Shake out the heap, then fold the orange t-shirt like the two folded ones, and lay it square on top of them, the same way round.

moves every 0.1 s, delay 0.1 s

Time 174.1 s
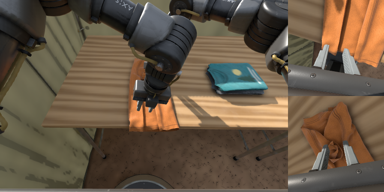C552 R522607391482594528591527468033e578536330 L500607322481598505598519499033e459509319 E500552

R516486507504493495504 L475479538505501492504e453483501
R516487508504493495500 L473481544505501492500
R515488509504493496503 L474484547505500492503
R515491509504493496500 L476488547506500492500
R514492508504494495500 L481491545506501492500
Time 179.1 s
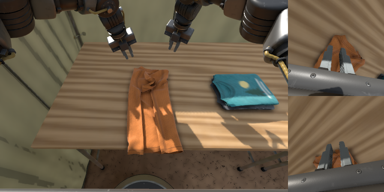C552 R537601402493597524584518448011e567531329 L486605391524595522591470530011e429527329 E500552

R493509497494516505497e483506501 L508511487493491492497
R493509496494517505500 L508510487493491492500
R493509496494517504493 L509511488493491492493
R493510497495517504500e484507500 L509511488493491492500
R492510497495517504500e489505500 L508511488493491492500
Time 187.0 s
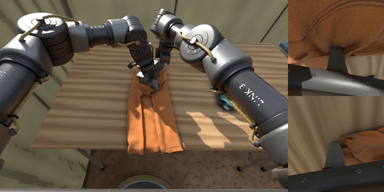C552 R526629400495599509499509400000e541554329 L517627360534594494562482577000e442548333 E500552

R501501507e504497501
Re504496501
hold
hold
hold
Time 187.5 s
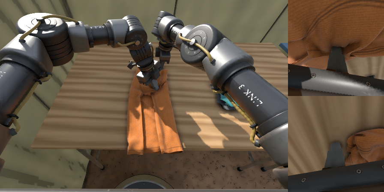C552 R526629402495599510498510401000e542553329 L517627360534594494562482577000e442548333 E500552

hold
hold
R500500500
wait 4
R501489498502500500517 L500500500
R501477495503500500525
R501471491
R500475486499500500532
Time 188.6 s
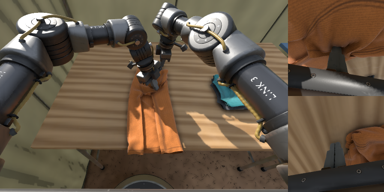C552 R527622400495599513498513401014e549544330 L517627360534594494562482577000e442548333 E500552

R500479481
R499482478498500500500
R500488485498499500500
R501495493
R500500499
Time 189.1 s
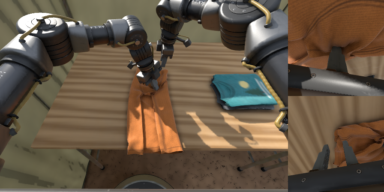C552 R526615392495599511499511401032e558535330 L517627360534594494562482577000e442548333 E500552

hold
hold
L500500499
L500500497 B502500500
L500500495 B505500500
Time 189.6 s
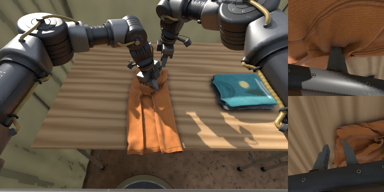C552 R527615392495599511499510401032e558535330 L517627359534594494562482576000e441548333 E500552

L500501492 B508500500
L500501489 B511500500
L500500487 B513500500
L500500486 B514500500
L500501486 B514500500
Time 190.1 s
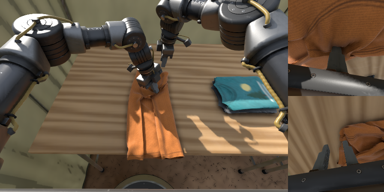C552 R527615392495599510499510401032e558535330 L517627354534594494562482577000e439549333 E500552

L500501487 B513500500
L500500489 B511500500
L500500492 B508500500
L500500495 B504500500
hold
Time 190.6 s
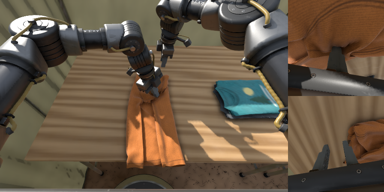C552 R527615392495599510499510401032e558535329 L517627349534594494562482577000e437550332 E500552

hold
hold
hold
R500505499 L500500500
R500511497499500500500
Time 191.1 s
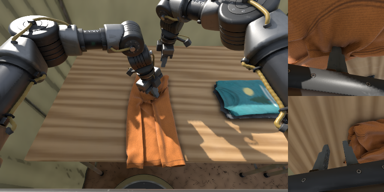C552 R527615392495599510499510401032e558535330 L517627349534594494562482577000e437550333 E500552

R500516496498500500500
R500519496498500500500
R499518495497500500500
R500516495497501500500
R500513496497501499500
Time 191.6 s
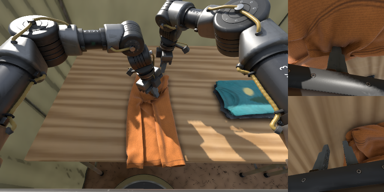C552 R526623390494600506499506400032e557540331 L517627349534594494562482577000e436550333 E500552

R500512496496500499500
R499509496496500498500
R498505495496500498500
R499502493496500499500
R500500491497500499500
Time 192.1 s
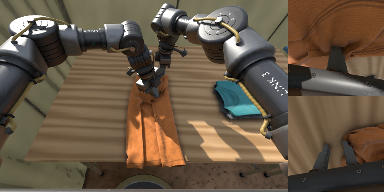C552 R526628388497600499499499400032e550545330 L517627349534594494562482577000e437550333 E500552

R501500491497500499500
R500500492497500499500
R500502495497500499500
R499503498498500498500
R500504500
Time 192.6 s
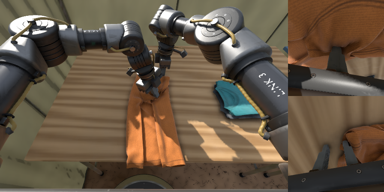C552 R526629384499600494499494400032e547546330 L517627349534594494562482577000e437550333 E500552

R500503500499500499500
R500502500
hold
hold
R501502499502500500500
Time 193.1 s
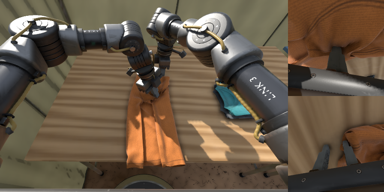C552 R526629385500600493499493400032e545548329 L517627349534594494562482577000e437550333 E500552

R501502499504500500500 L500501500
R501503499506500500500
R500502500508499500500 L500502500
R500502501508500500500
R500502501506500500500
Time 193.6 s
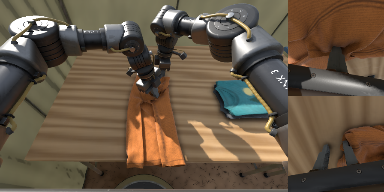C552 R526629385500600503499503400031e555544331 L517627349534594494562482577000e437550333 E500552

R500502502504500500500
R500503503
R500503504
R500503505501500500500
R501503506502500500500
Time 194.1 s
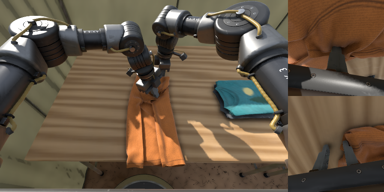C552 R526629386500600507499507400032e559543331 L517627349534594494562482576000e436550333 E500552

R501503506
R501503507
R501503508
R501503510502500500500
R501503510
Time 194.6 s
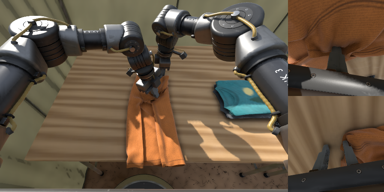C552 R527629389500600509499509400032e557544331 L517627349534594494562482576000e437550333 E500552

R501504510
R501504511
R501504510
R501503509502500500500
hold
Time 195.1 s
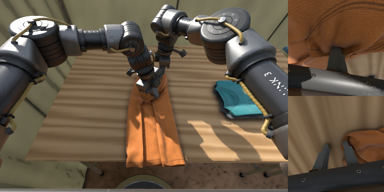C552 R527629392500600509498509400032e552546331 L517627349534594494562482576000e437550333 E500552

L501501501
hold
hold
R501497503501500501500 L500491501
R501489502500499502500 L499481502500500500510
R501482500499499503500 L496473504500498501506
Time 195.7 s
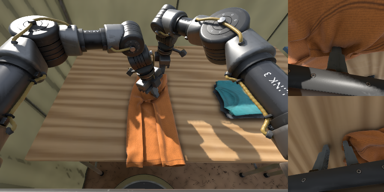C552 R527628393500600510498510400032e552546331 L517626349534594494562482576000e437549333 E500552

R500479497499500503500 L492473505499495502508
R501480496499500504500 L485477510498490503500
R503485496498500504503 L477483517498486504513
R505489496498500504500 L470487524497484504500
R505491496498500504500 L467490528497484504507
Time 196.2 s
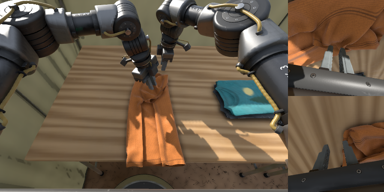C552 R528619391493600507498507400035e559539331 L510613355531595497550486586016e432540332 E500552

R506491495498500504500 L467492531497484504500e493483497
R506492494498499504500 L469494532497484505507e501481497
R505493494497499505500 L476497533496484504500
R504494495496500505504 L482500533496485504506
R503494495496500504500 L486503535495485503500e530500501
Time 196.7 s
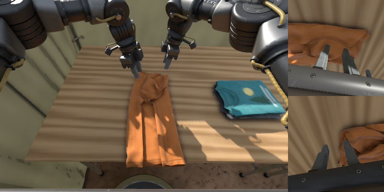C552 R530615389486599504499504400035e566537331 L496610369525597499526494596030e431535331 E500552

R502495495496500504505 L489506535495485503504e540501500
R502496495497500504500 L493506531496487502500e544504498
R502497496497500503500 L497505525497491502500e543510498
L499502514499495501500e529509497
Le511505499
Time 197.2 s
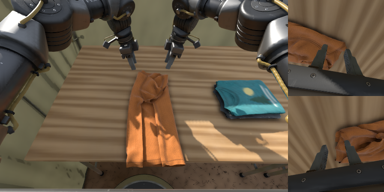C552 R531612386479598497499497400040e568536330 L490612386521598495502504600040e453537330 E500552

L499500501
hold
hold
hold
hold
